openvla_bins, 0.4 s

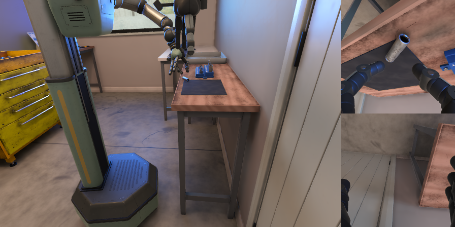R 52 -212 570, 4 90 44, -5 -44 90, 126, tips 0 -75 145, 23 74 147, 0 74 147, -23 74 147. L 84 -270 1140, 37 93 4, 72 -32 61, 36, tips 0 28 145, 23 -99 132, 0 -25 147, -23 -102 129. Base. Camera 1128, -5 -90 -44

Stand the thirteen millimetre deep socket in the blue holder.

128 128 128 128 128 128 255 128 128 128 128 128 128 128 128 128 128 128 128 128 135 136 107 190 143 77 128 128 128 128 128 128 128 128 128 128 128 128 128 128 128
